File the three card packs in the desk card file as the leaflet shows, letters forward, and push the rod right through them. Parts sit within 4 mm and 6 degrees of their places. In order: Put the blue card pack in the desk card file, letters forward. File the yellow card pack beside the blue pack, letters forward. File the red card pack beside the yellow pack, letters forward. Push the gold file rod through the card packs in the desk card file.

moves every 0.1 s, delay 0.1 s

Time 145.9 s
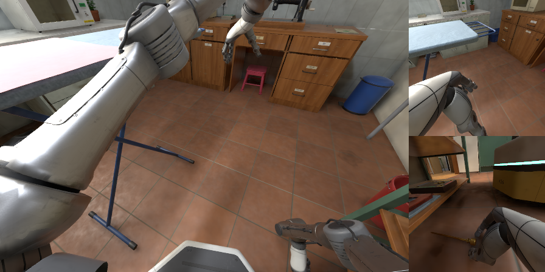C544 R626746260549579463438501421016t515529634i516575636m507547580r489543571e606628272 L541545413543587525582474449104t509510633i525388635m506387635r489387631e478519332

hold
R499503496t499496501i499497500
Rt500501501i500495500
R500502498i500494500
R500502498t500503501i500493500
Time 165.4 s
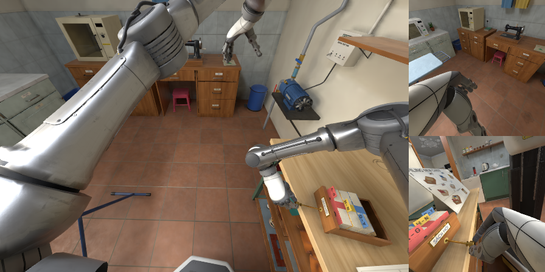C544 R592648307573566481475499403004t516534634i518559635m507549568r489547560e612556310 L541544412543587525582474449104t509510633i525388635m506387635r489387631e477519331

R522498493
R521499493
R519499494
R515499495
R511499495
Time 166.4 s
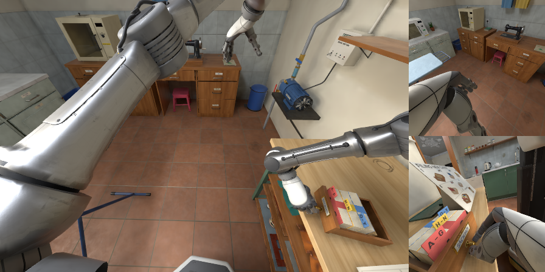C544 R607648303573566481475499403004t516534634i518559635m507549568r489547560e621554304 L541544412543587525582474449104t509510633i525388635m506387635r489387631e477519331

Rt503523492i504478490
Rt504526491i502475488
Rt503522491
Rt501512496i500487494r500499501
Rt500503499i502495498r500500501
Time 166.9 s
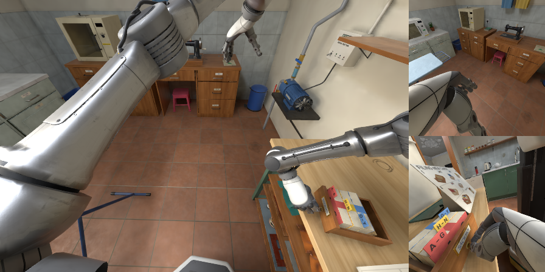C544 R607647303573565481475500403000t517541632i519554634m507549568r489547560e621553305 L541544412543587525582474449104t509510633i525388635m506387635r489387631e478519332

R500504499t500498501i502500500r500501500
Rt500497500i500502500r500501499
R500503498500500501500
Rt500498500i501501500
R499501498t499496501i500506501m500499502r500498502
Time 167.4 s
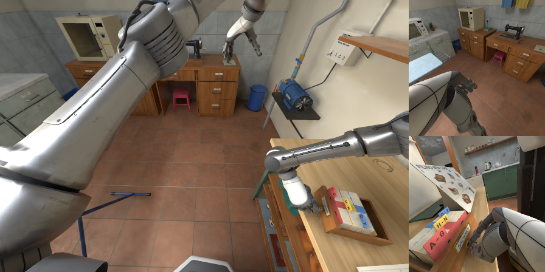C544 R607647303573566481475499403000t517538633i524555634m507549568r489548560e621554304 L541544412543587525582474449104t509510633i525388635m506387635r489387631e478519331

Rt498491501i498514501m500499505r500498505
Rt498485501i496522501m500500506r500499505
Rt497484500i494518500m500500507r500499506
Rt499493500i496509500m499500506r500499506
Rt500500501i497501500m499499505
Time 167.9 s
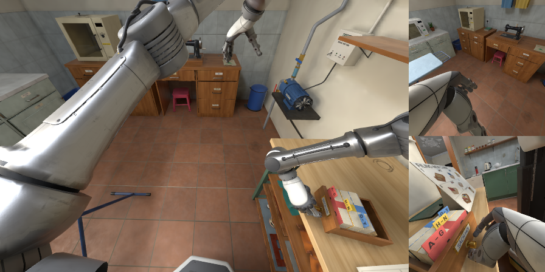C544 R607648303573566481475499403024t514522634i519576635m507548575r489545566e621554304 L541544412543587525582474449104t509510633i525388635m506387635r489387631e477519331

R498498500t500504500m500499504r500499504
R496492500t501504500i499499500
R493485501m500500501
R486478503i499500500e493487506
R479472505e488482509
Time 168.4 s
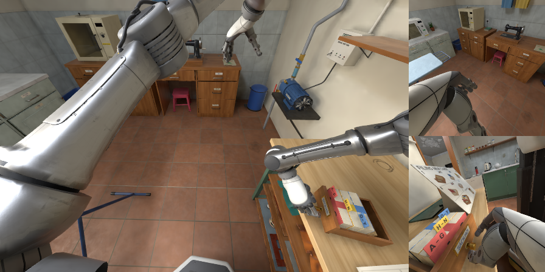C544 R605644303573566481475499403020t514525634i517576635m507547580r489544571e620550305 L541544412543587525582474449104t509510633i525388635m506387635r489387631e477519331

R472468507e486482510
R470468507e485484510
R473473506
R479479505
R488488502
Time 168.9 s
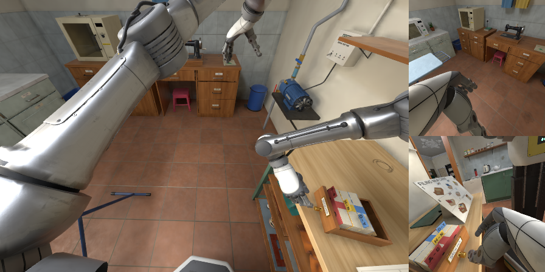C544 R592630307573566482476500403020t514525634i516576635m507547580r489544571e614542309 L541544412543587525582474449104t509510633i525388635m506387635r489387631e477519331

hold
hold
hold
hold
hold
